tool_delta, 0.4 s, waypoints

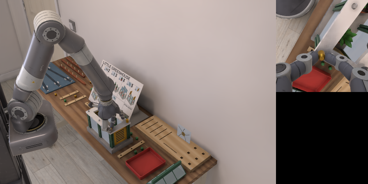R -169 1032 1177, 3 100 8, 35 -9 93, 10, tips 0 -18 175, 30 94 176, 0 15 178, -30 95 176. Camera 2026, -1 57 82, 100 2 0

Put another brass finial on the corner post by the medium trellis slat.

R500501494500500500505t500497500i500500500m500503500r500500500
